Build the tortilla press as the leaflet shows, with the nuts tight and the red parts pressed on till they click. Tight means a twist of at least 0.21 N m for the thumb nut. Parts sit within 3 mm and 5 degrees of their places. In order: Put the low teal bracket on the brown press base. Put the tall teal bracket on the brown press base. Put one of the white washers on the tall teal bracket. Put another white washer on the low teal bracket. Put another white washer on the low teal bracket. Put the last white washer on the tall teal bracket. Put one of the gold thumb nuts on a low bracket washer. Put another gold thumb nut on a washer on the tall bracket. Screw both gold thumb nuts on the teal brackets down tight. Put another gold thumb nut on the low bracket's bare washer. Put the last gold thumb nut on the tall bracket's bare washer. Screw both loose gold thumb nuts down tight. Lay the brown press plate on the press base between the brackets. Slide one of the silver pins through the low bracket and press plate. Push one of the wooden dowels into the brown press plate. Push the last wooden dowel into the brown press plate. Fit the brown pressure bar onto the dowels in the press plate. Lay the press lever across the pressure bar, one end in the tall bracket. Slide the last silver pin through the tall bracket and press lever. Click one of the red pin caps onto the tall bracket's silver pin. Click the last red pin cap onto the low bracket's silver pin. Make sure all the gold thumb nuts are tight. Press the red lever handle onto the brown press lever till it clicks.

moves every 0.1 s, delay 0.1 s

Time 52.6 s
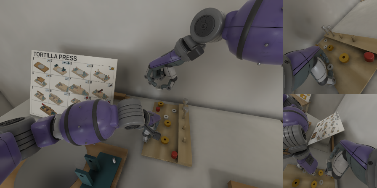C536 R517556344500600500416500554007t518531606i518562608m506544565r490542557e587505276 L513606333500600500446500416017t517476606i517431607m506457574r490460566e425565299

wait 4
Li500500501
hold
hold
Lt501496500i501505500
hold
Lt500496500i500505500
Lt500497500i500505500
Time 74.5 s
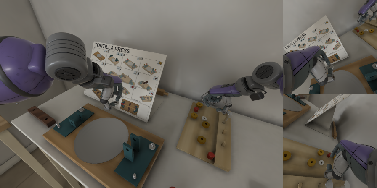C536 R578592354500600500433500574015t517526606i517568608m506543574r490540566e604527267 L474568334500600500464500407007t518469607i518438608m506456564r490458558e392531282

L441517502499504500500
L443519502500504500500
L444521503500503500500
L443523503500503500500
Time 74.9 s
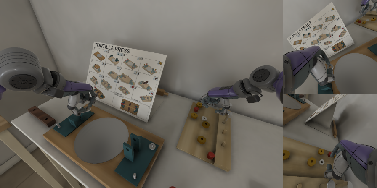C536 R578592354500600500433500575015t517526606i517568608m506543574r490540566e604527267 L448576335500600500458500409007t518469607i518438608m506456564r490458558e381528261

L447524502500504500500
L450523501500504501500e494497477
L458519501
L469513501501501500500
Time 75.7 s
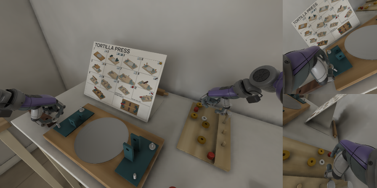C536 R578592354500600500433500575015t517526606i517568608m506543574r490540566e604527267 L419588336500600500453500412007t518469607i518438608m506456564r490458558e378526248

hold
hold
hold
L501500500
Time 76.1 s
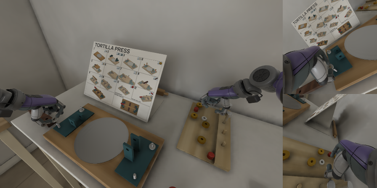C536 R578592354500600500433500575015t517526606i517568608m506543574r490540566e604527267 L419588336500600500453500412008t518470607i518439607m506456564r490458558e378526248

hold
hold
hold
R497509500t500499500i500501500
R494518500
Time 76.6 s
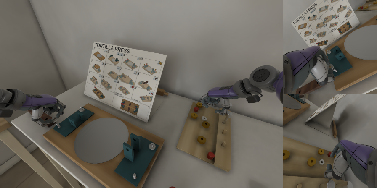C536 R578593354500600500434500575015t517526606i517568608m506543574r490540566e604527267 L420588336500600500453500412008t518470607i518439607m506456564r490458558e378526248

R493522500
R494519501t500499500e496507503
R495517500e496505504
R497514500
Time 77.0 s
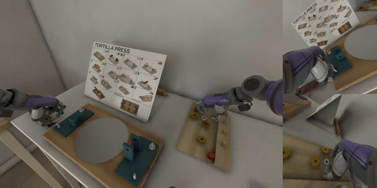C536 R575601354500600500433500575017t517524606i517569608m506543574r490540566e603531268 L420588336500600500453500412008t518470607i518439607m506456564r490458558e378526248

R499512500501500499500
R500509500
R500505500500500500500
hold
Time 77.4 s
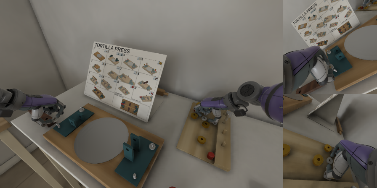C536 R574606354501600500433500575017t517524606i517569608m506543574r490540566e602533269 L420588336500600500453500412008t518470607i518439607m506456564r490458558e378526248

hold
Rt500505500i500495500 Lt500497498i501504499
hold
hold
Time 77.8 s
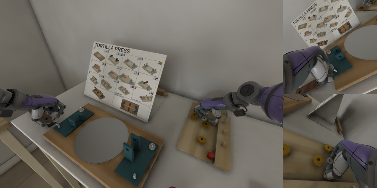C536 R574606354500600500433500575014t517526606i517567607m506543574r490540566e602534269 L420588336500600500453500412008t518470607i518439607m506456564r490458558e378526248

Rt500502500i500495500
Rt500502500
Ri500496500
Rt500500499i500499499
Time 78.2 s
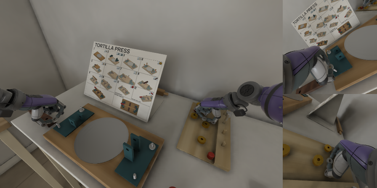C536 R574606354500600500433500575009t517529607i518562608m506543574r490540566e602534269 L420588336500600500453500412008t518470607i518439608m506456564r490458558e378526248

Rt501502498i501498498m500500497r500500497
Rt500501499i500499499
Rt500502500i500498500m500500497
Rt500501500m500500497r500500497
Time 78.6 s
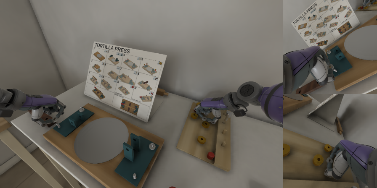C536 R574606354500600500433500575008t517530606i518562607m506543572r490540563e602534269 L420588336500600500453500412008t518470607i518439608m506456564r490458558e378526248

Rm500500497r500501498
Rr500501498
R501499500
R500495500
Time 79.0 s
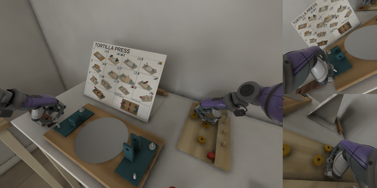C536 R574606354500600500433500575008t517530606i518562608m506543568r490541561e602534269 L420588336500600500453500412008t518470607i518439608m506456564r490458558e378526248

R500492500t500502499i500497499
R500491500
R499487499500498500500i500498500
R498481498500496500500t500501501i500499501m500500506r500499506
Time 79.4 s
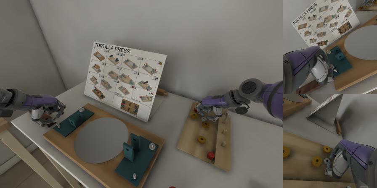C536 R574603354500600500433500574005t517532605i518560607m506543568r490541561e603532269 L420588336500600500453500412008t518470607i518439608m506456564r490458558e378526248

R492474494500492500500t500504501i500496501
R482467486500487500500t500504501i500496501e505481495
R471463477500483500500t500504500i501495500r500500501e507478492
R467469472499483500500t500503500i501495500e507481490
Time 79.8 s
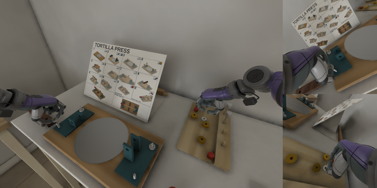C536 R569590350500600501423500563000t517535606i518556608m506543574r490540566e604526267 L420588336500600500453500412008t518470607i518439608m506456564r490458558e378526248

R480485483i501495499e503490495
R493495495499497501500t500502500
Rt500503500
Rt500504500
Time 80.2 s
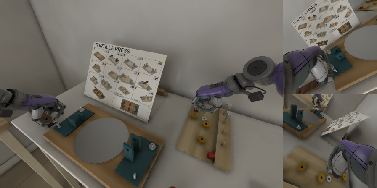C536 R562584344500600500416500554000t518538607i519551608m506543574r490540566e606521265 L420588336500600500453500412008t518470607i518439608m506456564r490458558e378526248

R504502502500503500500t500497500i499508500
R512506506500509500500t500490500i498513500
R521511512500516500500t500485500i498517500
R527515516500524500500
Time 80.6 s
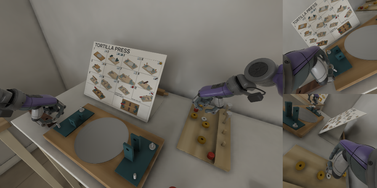C536 R565585345500600500421500561004t518533607i518561608m506543574r490540566e606522264 L420588336500600500453500412008t518470607i518439608m506456564r490458558e378526248

R529516517500525500500i499506500
R525513514501520500500e499498501
R517509510501514500500
R508504505
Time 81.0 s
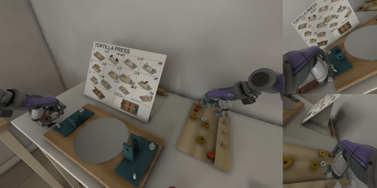C536 R576592352500600500444500583017t518524607i517569608m506543574r490540566e607523264 L420588336500600500453500412008t518470607i518439608m506456564r490458558e378526248

Rt499500500
R499500500500500499500
hold
hold
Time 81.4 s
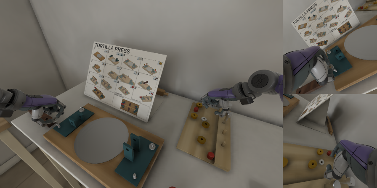C536 R577593353500600500447500585017t517524607i517569608m506543574r490540566e606522265 L420588336500600500453500412008t518470607i518439608m506456564r490458558e378526248

R497509500
R494518500
R493521500
R493519501
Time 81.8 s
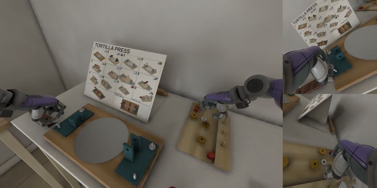C536 R576598353500600500447500585017t517524607i517569608m506543574r490540566e606524265 L420588336500600500453500412008t518470607i518439608m506456564r490458558e378526248

R495518500
R498515500
R499511500
R500508500
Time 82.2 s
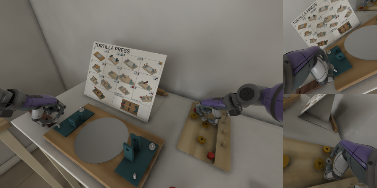C536 R574605353500600500447500585017t517524607i517569608m506543574r490540566e604528267 L420588336500600500453500412008t518470607i518439608m506456564r490458558e378526248

R500505500
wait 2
Rt500503499i500497500
Rt501505499i501495500
Rt501505500
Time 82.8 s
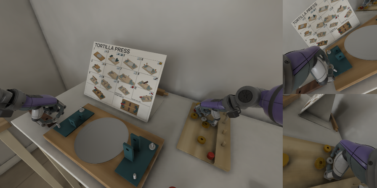C536 R574606353500600500447500585016t517525607i517569607m506543574r490540566e604530267 L420588336500600500453500412008t518470607i518439608m506456564r490458558e378526248

Ri501495500
Ri500495500
Rt500501500
Ri499500500
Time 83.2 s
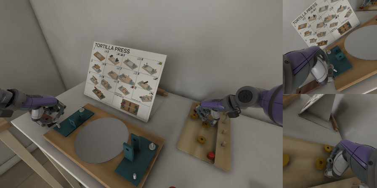C536 R574606353500600500447500585009t518529607i518563607m506543574r490540566e604530267 L420588336500600500453500412008t518470607i518439608m506456564r490458558e378526248

Rt500501499i500499499m500500499r500500499
Rt500502498i500497498m500500497r500500497
hold
Rt500503499i500496499m500500497r500500497
Ri501496499m500500497r500500497
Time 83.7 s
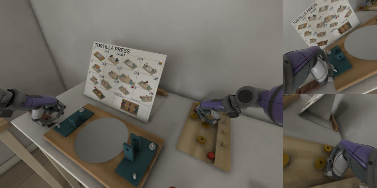C536 R574606353500600500447500585007t518530606i518562607m506543571r490540563e604530267 L420588336500600500453500412008t518470607i518439608m506456564r490458558e378526248

Rm500500497
R500500500m500500497r500500497
R500497500m500500497r500501497
R500493500e500492500
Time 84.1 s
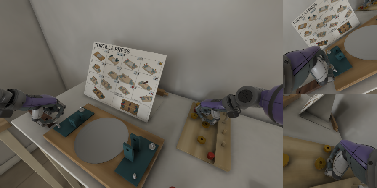C536 R574606353500600500447500585007t518531606i518562608m506543568r490540560e604530267 L420588336500600500453500412008t518470607i518439608m506456564r490458558e378526248

R500491500i500495498m500501498
R500490500m500501498r500501499
R499486498500498500500
R496480495500494500500
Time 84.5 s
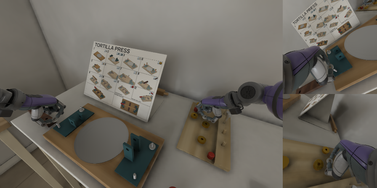C536 R573601352500600500446500584007t518531607i518562608m506544565r490542558e605525266 L420588336500600500453500412008t518470607i518439608m506456564r490458558e378526248

R487473485500489500500
R478468474499485500500
R469467466499483500500e510480485
R464471462500482500500e509480486
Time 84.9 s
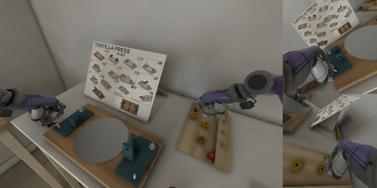C536 R567589344501600500433500574007t518531607i518562608m506544565r490542558e608521263 L420588336500600500453500412008t518470607i518439608m506456564r490458558e378526248

R460475460500482501500e506483487
R457478459499481501500e503487492
R454481460499481500500e499488497
R453483461499481500500e495490503
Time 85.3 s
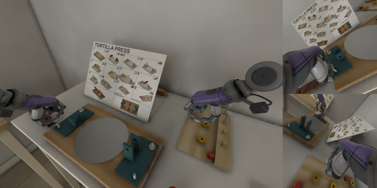C536 R547578325501600501413500550007t518531607i518562608m506544565r490542558e610512257 L420588336500600500453500412008t518470607i518439608m506456564r490458558e378526248

R451487461499480500500e493491506
R451489463499479501500e490494511
R451493464499478501500e486496516
R449497464499476501500e480497522
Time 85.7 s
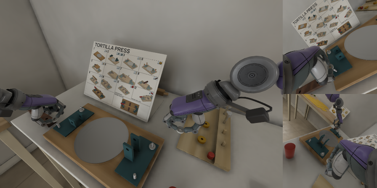C536 R528573311501600501403500525007t518531607i518562608m506544565r490542558e608509259 L420588336500600500453500412008t518470607i518439608m506456564r490458558e378526248

R447503465499473500500
R448508468500471500500
R453519472499468501500
R462528478499467501500e465528532
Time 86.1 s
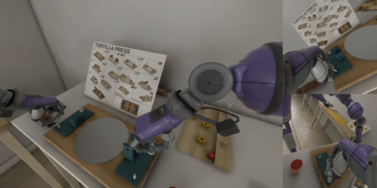C536 R506575296501600501401501483007t518531607i518562608m506544564r490542558e597510271 L420588336500600500453500412008t518470607i518439608m506456564r490458558e378526248

R478531488500473501500e471527523
R490529495500480501500e479524515
R497518499500489500500e490515507
R500507500500496500500
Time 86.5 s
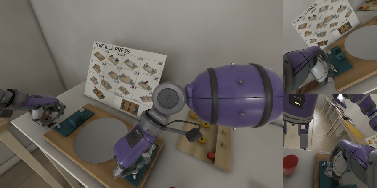C536 R497588291500600500414500449007t518531607i518562608m506544565r490542558e584521282 L420588336500600500453500412008t518470607i518439608m506456564r490458558e378526248

hold
hold
R503505500 L500505498t500496497i500503499
R505510500501501500500 L501510496
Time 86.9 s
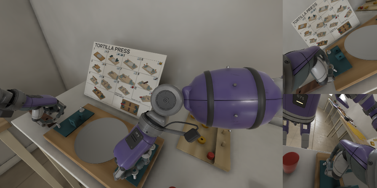C536 R498589291500600500415500447007t518531607i518562608m506544565r490542558e583523282 L420589336500600500453500412008t518469607i518439608m506456564r490458558e378526248

R503509500 L501510498
R500506500 L500506500
R498504500 L499504502
R498503500 L500503502
